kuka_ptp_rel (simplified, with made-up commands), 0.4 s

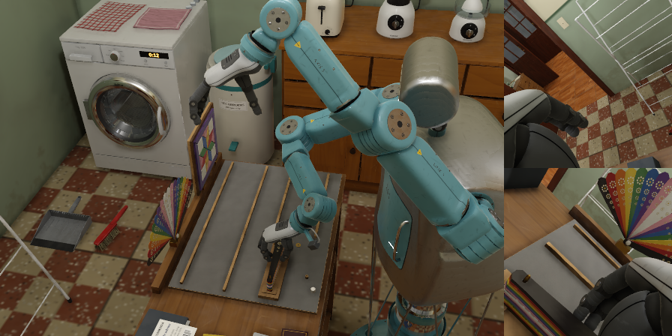R joints 72 21 -96 116 26 -104 113, 427 -65 67, 4 -1 -100, 94 -33 4, 20, tips 15 29 124, 24 64 125, 7 64 125. L joints 142 -14 -48 11 52 -105 22, 534 51 636, 0 0 -100, -100 0 0, 96, tips 15 12 123, 21 -106 124, 4 -106 125. Torso joints 313. Base. Camera 574 944 1225, -7 -77 -63, -99 12 -4

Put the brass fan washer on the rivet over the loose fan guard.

R: GRIP(27.7)
R: SET_thumb({thumb_x -0.1, thumb_y -3.9, thumb_z 0.3})
R: SET_index({index_x 0.1, index_y 4.5, index_z 0.1})
R: SET_middle({middle_x 0.0, middle_y 3.6, middle_z 0.1})
L: PTP_REL {A1 -0.01, A2 0.00, A3 0.00, A4 0.05, A5 0.00, A6 -0.02, A7 0.03}
